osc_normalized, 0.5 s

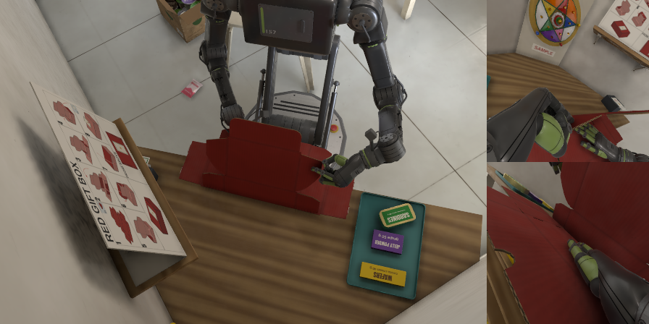R 434 -23 788, 33 27 -90, 77 48 43, 29, tips 56 104 74, 27 143 98, 4 153 102, -18 145 97, -40 122 85. L 465 174 1000, -13 -91 -40, -99 12 4, 0, tips 21 -44 80, 17 -51 125, 6 -44 75, -10 -40 66, -22 -39 60. Base. Camera 1025 225 2315, -37 -19 -91, -25 96 -9

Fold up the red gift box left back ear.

[-0.003, -0.001, 0.002, 0.000, 0.000, 0.000, 0.71, 0.000, 0.000, 0.000, 0.000, 0.000, 0.000, 0.001, 0.016, -0.022, 0.000, 0.000, 0.000, 0.000, 0.000, 0.000, -0.323, 0.006, -0.279, 0.170, -0.278, -0.324, 1.00, 0.000, 0.000, 0.000, 0.002, 0.012, -0.004, 0.000, 0.000, 0.000, 0.000, 0.000, 0.000, 0.000, 0.000, 0.000, 0.000, 0.000, 0.000]
